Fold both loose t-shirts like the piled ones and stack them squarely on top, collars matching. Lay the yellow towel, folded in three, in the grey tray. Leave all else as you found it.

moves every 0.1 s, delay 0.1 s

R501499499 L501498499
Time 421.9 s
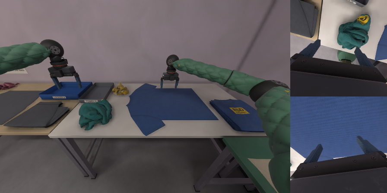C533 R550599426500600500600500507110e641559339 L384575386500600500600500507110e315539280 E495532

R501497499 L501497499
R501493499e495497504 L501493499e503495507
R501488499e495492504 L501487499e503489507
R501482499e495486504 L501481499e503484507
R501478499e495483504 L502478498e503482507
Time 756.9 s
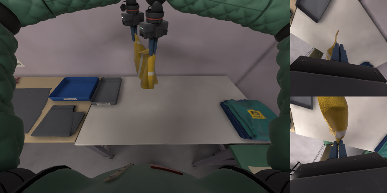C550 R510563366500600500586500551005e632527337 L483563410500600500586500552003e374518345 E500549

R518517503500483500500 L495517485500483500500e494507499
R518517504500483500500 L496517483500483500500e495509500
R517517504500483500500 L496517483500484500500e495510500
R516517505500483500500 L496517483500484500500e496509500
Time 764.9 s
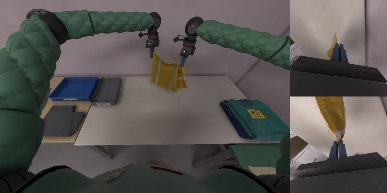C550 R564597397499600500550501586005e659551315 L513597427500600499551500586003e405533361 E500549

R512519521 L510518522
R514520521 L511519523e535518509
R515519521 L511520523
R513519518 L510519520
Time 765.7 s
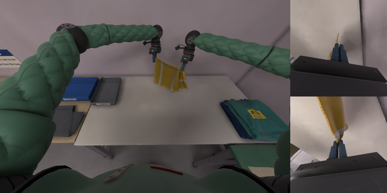C550 R571618406500600500550500586005e659558315 L518617438500600500550500586003e414544363 E500549

R488526478501500499500 L487527477502500499500
R486525474502500499500 L486524474503500498500
R484525471503500499500 L484526471503500498500
R483524471503500498500 L483524472503500498500
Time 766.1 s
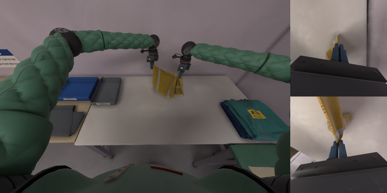C550 R566628398501600502551498586005e661562313 L513628430502600503551497586003e404547362 E500549

R483524472503500498500 L484524471502500498500
R483525472503499498500e495510504 L484525471502500498500e482514495
R484525471503499498500e497513502 L484525471503500498500
R483523471503500498500 L484524471503500498500
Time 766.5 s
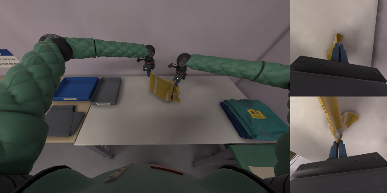C550 R559641386504600507550492586005e661567313 L506641417505600508550491586003e393552359 E500549

R484525471503500498500 L483525471503500499500
R484523472504500498500 L484524472503500499500
R484524472504500499500 L484524472503500498500e483514493
R483524471503500499500e492516506 L484524471502500498500e483514491
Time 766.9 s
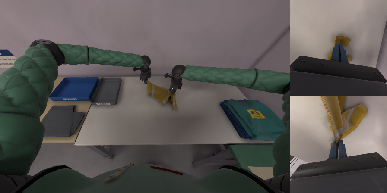C550 R553650376506599511550487585005e660573313 L500650407506599511550487585003e383556356 E500549

R483522471502500498500e490513508 L483522470502500498500e483514493
R483517471502500498500 L483517471
R483518470502500499500 L483518470501500499500
R483516470502500499500 L483517470501500499500
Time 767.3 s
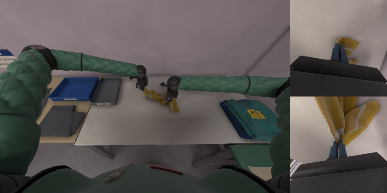C550 R546659364508599514550484585005e657579315 L493659396509599514550484585003e374560351 E500549

R483516471 L484516471502500499500
R483517471501499499500 L484517471e485511491
R483516471502499499500 L483517471501500499500e487511491
R484516471502500499500 L483516471501500499500e485510490
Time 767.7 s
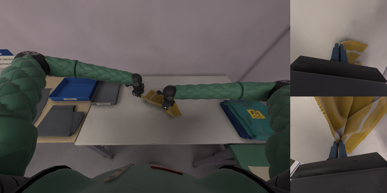C550 R538667351509598516550481585005e654586318 L486668383510598516550481585003e367564347 E500549

R485514474 L485514473
R486512476e487512508 L487512476
R487510478 L488511478
R489510480 L489510480
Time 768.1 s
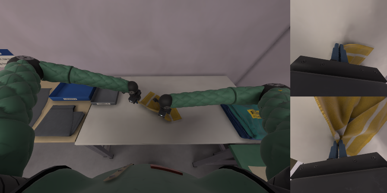C550 R533673343509598517550481584005e649591321 L481673374510598517550480585003e361568343 E500549

R493507486 L493507486
L497501494
hold
hold
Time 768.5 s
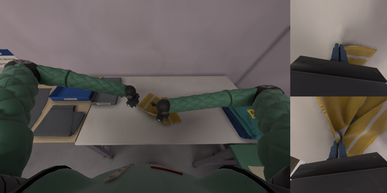C550 R531675338509598517550481585005e648594321 L478675370511598517550480585003e359570342 E500549

hold
hold
R500499499501500500510
R500499499501500500507
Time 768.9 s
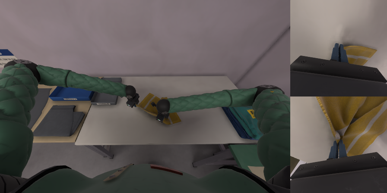C550 R531675338509598517550481584015e648594321 L478675370510598517550480585003e359569342 E500549

R500499499500500499514
hold
R499498499500500500500
hold
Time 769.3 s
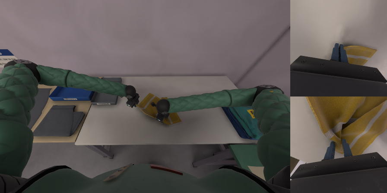C550 R531675338510598517550480584024e648594321 L478675370510598517550480585003e359569342 E500549

R500499499501500500512
hold
R500499499500500500500
R499488497
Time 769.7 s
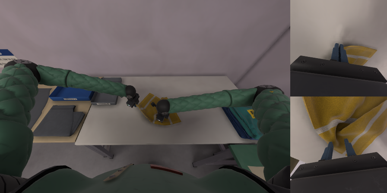C550 R531675339510598517550480584036e648594321 L478675370510598517550480585003e359569342 E500549

R498474495
R498465493
R498463493e500483506
R499472503499505501500e500485505
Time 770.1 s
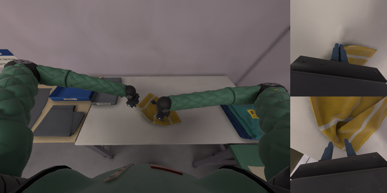C550 R530661336509598517550480584036e649589322 L478675370510598517550480585003e359569342 E500549

R500483517498511502500
R501493526498515503500
R501494528498517503500
R501494529498517503500
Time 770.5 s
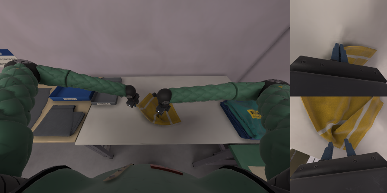C550 R531658347509599512568485571036e649587323 L478675370510598517550480585003e359569342 E500549

R501494528498516503500
R501493527498516503500
R501493528498517503500e497498504
R501493528498517503500
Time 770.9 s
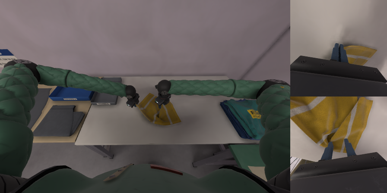C550 R532656359507600507584491553036e649586323 L478675370510598517550480585003e359569342 E500549

R500493529498517503500
R500493529498517503500
R500494529498516503500
R501494527498516503500
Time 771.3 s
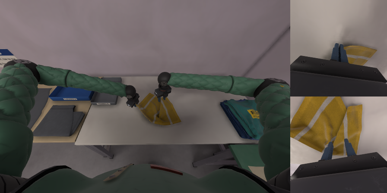C550 R532654370504600503594496534036e647586324 L478675370510598517550480585003e359569341 E500549

R501493527498516503500
R497497525499516502500e489502509
R491504522500516500500
R488508519500517499500
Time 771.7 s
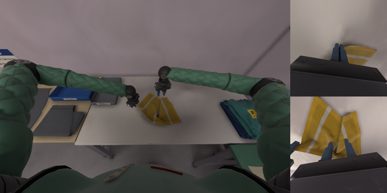C550 R530654382502600500600499509036e644587327 L478675370510598517550480585003e359569342 E500549

R487509518500517498500
R487509519501517498500
R487509519501516498500
R488508518500516499500
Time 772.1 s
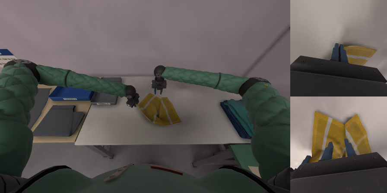C550 R525658390504600499599496485036e636591332 L478675369510598517550480585003e359569341 E500549

R487508518500517499500
R487509518500517499500e475509513
R488509518500516498500e475507513
R488508519500516498500e474508513
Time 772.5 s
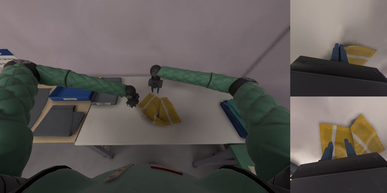C550 R521662397505600497593494464036e628594337 L478675369510598517550480585003e359569341 E500549

R487509519500516498500e474510512
R487509519501517499500e474510511
R488508518501516499500
R490517514500512499500
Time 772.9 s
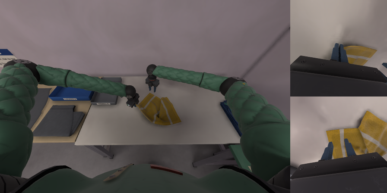C550 R515667407507600496580492441036e619597341 L479675369511598517550480585003e359569341 E500549

R491530509
R495528504
R499512501501500500500
hold
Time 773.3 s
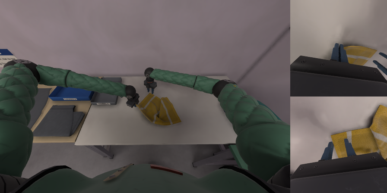C550 R513676408507600495579491439036e614602341 L479675369511598517550480585003e359569341 E500549

hold
hold
hold
hold
R501499500
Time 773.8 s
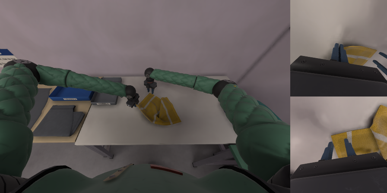C550 R513676409507600495579491439036e614602342 L479675369511598517550480585003e359569341 E500549

hold
R501498499
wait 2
R501513498
R501525498499500501500e491512499
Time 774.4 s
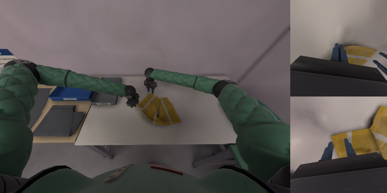C550 R514676409507600496579492439036e614603341 L479675369511598517550480585003e359569341 E500549

R501521498
hold
hold
hold
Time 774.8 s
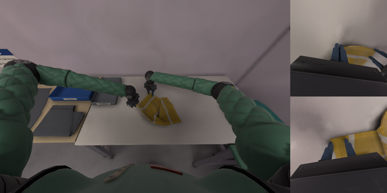C550 R514683408506600494579492439036e613605341 L479675369511598517550480585003e359569341 E500549

hold
R501499499
R501500499
R501501499
R501502499
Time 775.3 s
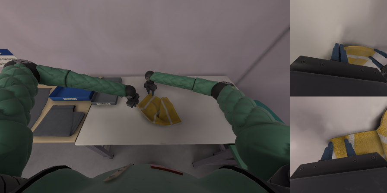C550 R514684408506600495579492439036e613605341 L479675369511598517550480585003e359569341 E500549

R501502499
R501502499
hold
hold
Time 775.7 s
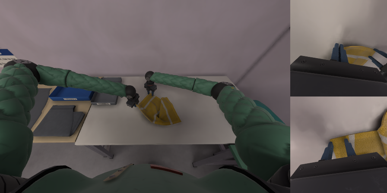C550 R514684409506600495579492439036e613605341 L479675370511598517550480585003e359569341 E500549

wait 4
R501502498500500499493
R502501498
R503501497500500500490
R503502497500500500495
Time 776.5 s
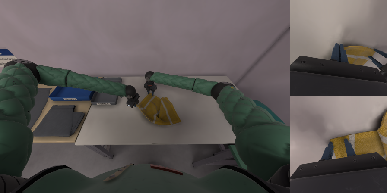C550 R514684409506600495579492439026e614605341 L479675369511598517550480585003e360569341 E500549

R503501497500500499492
R503501497
R503501497500500500495
R504501497
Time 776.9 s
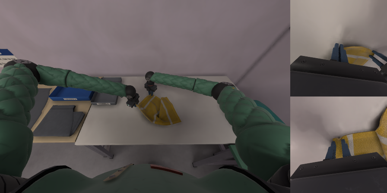C550 R515684408507600495579492439014e614605340 L479675369511598517550480585003e359569341 E500549

R504501496499500500495
hold
R503502497500500500497
R503502497
